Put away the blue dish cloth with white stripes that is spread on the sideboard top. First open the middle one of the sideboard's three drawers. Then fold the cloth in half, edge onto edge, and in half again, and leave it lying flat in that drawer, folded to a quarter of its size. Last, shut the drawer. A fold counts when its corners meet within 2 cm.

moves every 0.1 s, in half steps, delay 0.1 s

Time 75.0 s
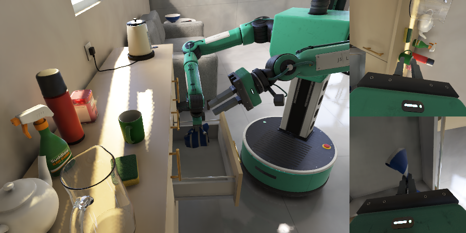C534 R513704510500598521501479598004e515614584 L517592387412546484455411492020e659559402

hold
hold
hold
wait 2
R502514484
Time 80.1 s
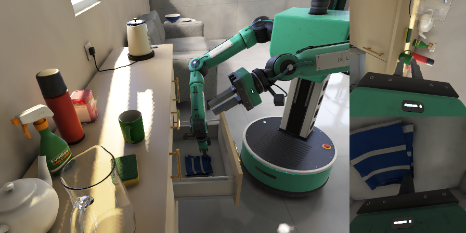C534 R524740493513599500501500600000e524636571 L517592387412546484455411492020e659559402

R512512503
R512512503
R512506501500500498500
R506484501
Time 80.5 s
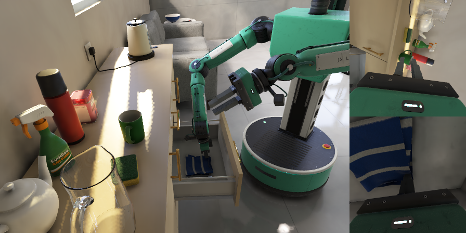C534 R526743493513599500501500600000e525638571 L517592387412546484455411492020e659559402

R500460500
R486436499499500506500
R472422495499500510500e477456512
R459410492501500514500e475448508
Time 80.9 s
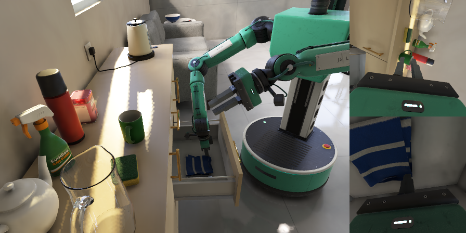C534 R526736493513599500501500600000e523634573 L517592387412546484455411492020e659559402

R454412493500500516500e479452506
R463430492501500514500
R472452495501500510500
R488476497
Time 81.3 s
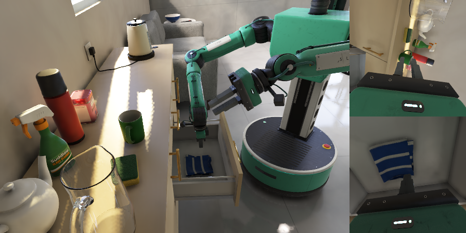C534 R517719491502600500501500600000e518624576 L517592387412546484455411492020e659559402

R496490500500500502500
hold
hold
hold
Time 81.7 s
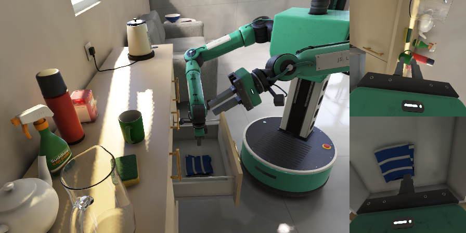C534 R515716491500600500501500600000e518622576 L517592387412546484455411492020e659559402

hold
R501518490
R502540478
R501560468
R500570462
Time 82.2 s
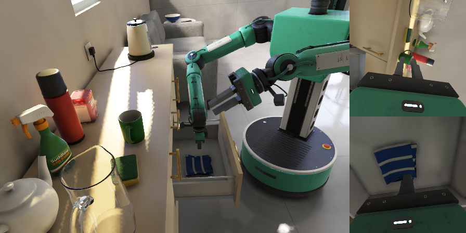C534 R515722488500600500501500600000e519625573 L517592387412546484455411492020e659559402

R502572464
R501568468e528540444
R500556478e523530454
R499542486
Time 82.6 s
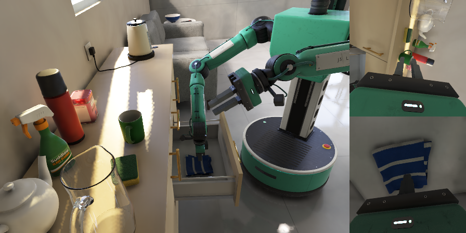C534 R515739480500600500501500600000e525635560 L517592387412546484455411492020e659559402

R501534490
R501526490
R502514482
R500502476
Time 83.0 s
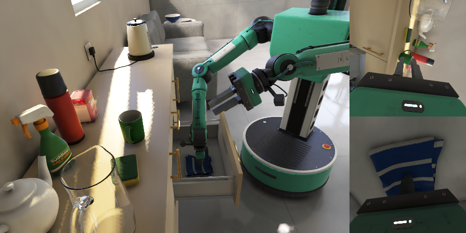C534 R515744478500600500501500600000e528639556 L517592387412546484455411492020e659559402

R503500472
R501496474
R502478484
R500454496
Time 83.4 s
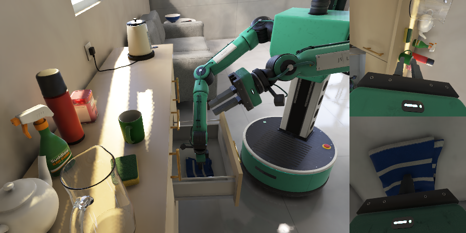C534 R515744473500600500501500600000e530640551 L517592387412546484455411492020e659559402

R499430512e471462527
R502416524e466454543
R502410540e464450557
R503414547e468452561
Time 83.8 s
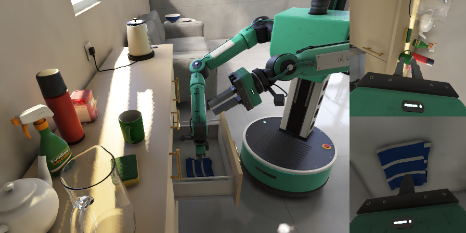C534 R515727477500600500501500600000e522630561 L517592387412546484455411492020e659559402

R502430540
R501452528
R503474514
hold
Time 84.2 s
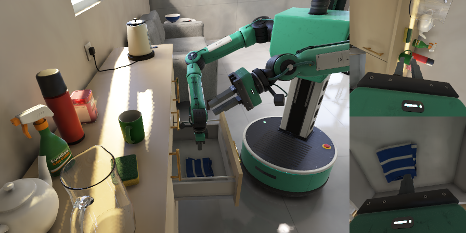C534 R515716484500600500501500600000e518624569 L517592387412546484455411492020e659559402

hold
hold
hold
R500498502
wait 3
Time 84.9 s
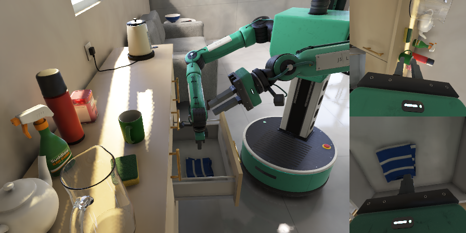C534 R515716484500600500501500600000e518624569 L517592387412546484455411492020e659559402

R500504500500494500510
R498510502500486500518
R498518504498478500500
R497524506498470500513
R497528506498464500500
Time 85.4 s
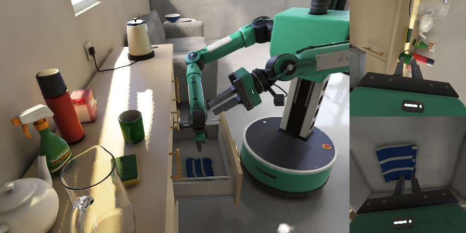C534 R514719484500600499489501599028e519625569 L517592387412546484455411492020e659559402

R496528504498462500513
R495528506498464500500
R495528506498464500513e505508492
R495528508498464500500e505508490
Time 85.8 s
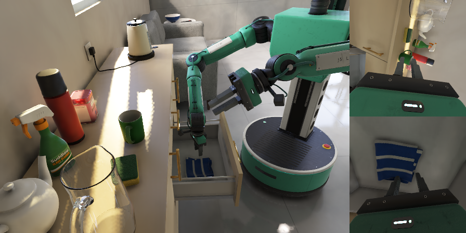C534 R513725485501600499465502594044e520627568 L517592387412546484455411492020e659559402

R495528506496462500513e505510490
R495528506498464500500
R497528506498466500505
R498532504498472500500
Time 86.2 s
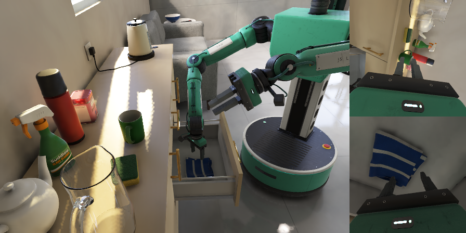C534 R512732486502600497441503581070e521629567 L517592387412546484455411492020e659559402

R498538504498480500500
R500536502
R502532500
R502528498
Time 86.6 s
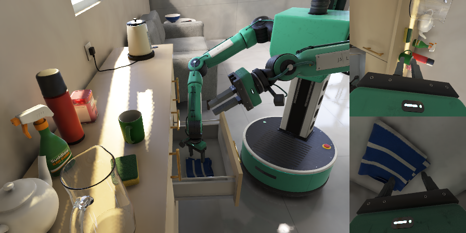C534 R511739487503600497430505571075e523633565 L517592387412546484455411492020e659559402

R500524500
R500514502
hold
hold
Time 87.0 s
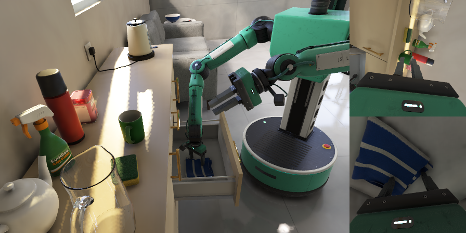C534 R511744487503600497430504571075e525636564 L517592387412546484455411492020e659559402

R502504502
R502506500500500500505
R504506500
R506506499498500498509
R506506499
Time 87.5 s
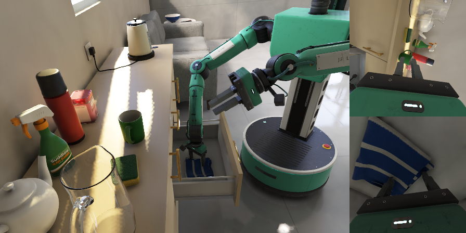C534 R511744486502600497430503572080e525636563 L517592387412546484455411492020e659559402

R506506499
hold
R506502499
R506492501
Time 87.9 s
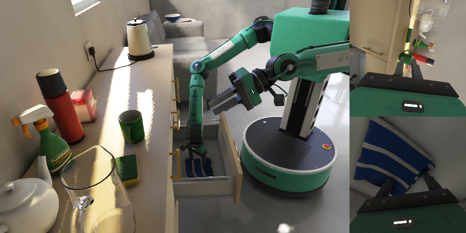C534 R512744486502600497430503572085e525636563 L517592387412546484455411492020e659559402

R504482500
R502470500e490482503
R502466500500500500500e490480503
R500468502
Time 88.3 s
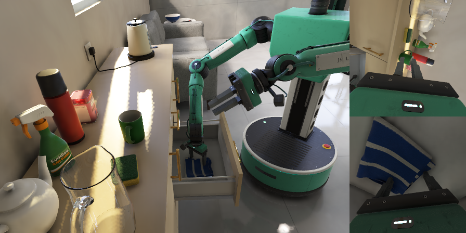C534 R512741486503600497430504571085e524634564 L517592387412546484455411492020e659559402

R502474500
R502484500
hold
hold
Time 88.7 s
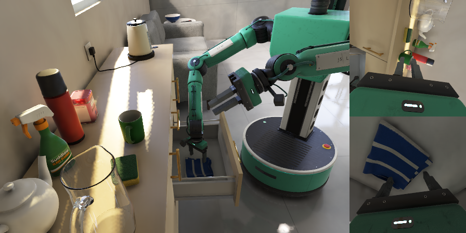C534 R512736486503600497430504571085e522631566 L517592387412546484455411492020e659559402

R500498500
R500500500
R500512502502500502500
R500526504
R500530504502500502500
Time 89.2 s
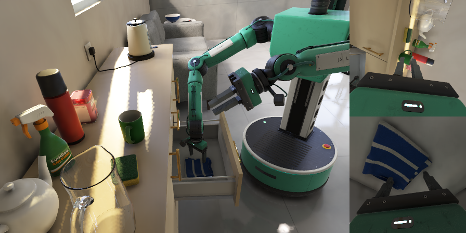C534 R512737486502600498430503572085e522632565 L517592387412546484455411492020e659559402

R498526502502500502500
R500522500
R502518500500500502504
R502510500
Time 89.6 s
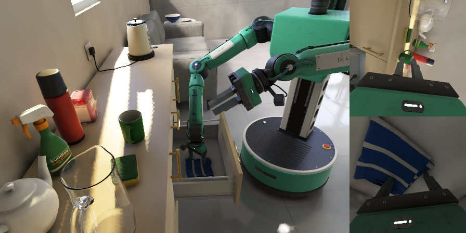C534 R512744486501600499430502571085e525636562 L517592387412546484455411492020e659559402

R502504502500500500504
R504504500
R504504498500500498505
R506504499
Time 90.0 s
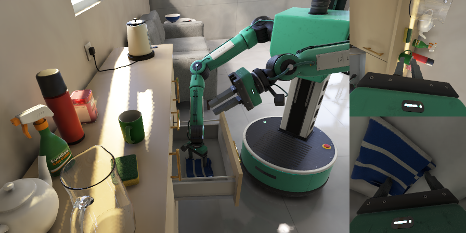C534 R512744486500600499430501572097e525636562 L517592387412546484455411492020e659559402

R506504499
hold
hold
hold
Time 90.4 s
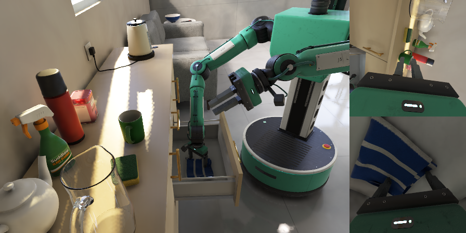C534 R512744486500600499430501572097e525636561 L517592387412546484455411492020e659559402

R504484500
R504464500498500498490e487480507
R502448502500510500500
R504444504500520500473
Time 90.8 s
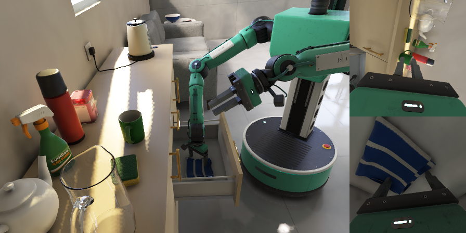C534 R513740485501600499431501572087e524634563 L517592387412546484455411492020e659559402

R505452507500528500500
R503462508500534500483
R503466506502536500500
R503466506502538500483
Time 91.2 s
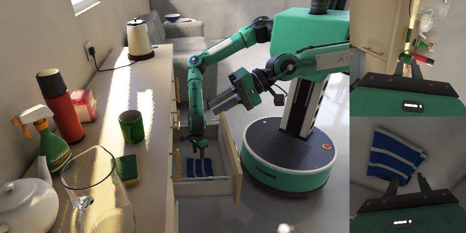C534 R513730487500600499451501587052e521628568 L517592387412546484455411492020e659559402

R505468509500538500500
R505468511500538500483e493486513
R505468509500538500500e493484509
R503466506502536500489
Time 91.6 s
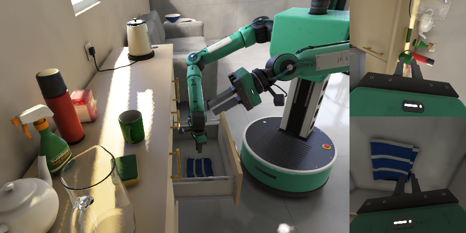C534 R514723489500600499477501597018e519625572 L517592387412546484455411492020e659559402

R503468506502534500500
R503472506500530500495
R503480506500522500500
R502488504500512500500
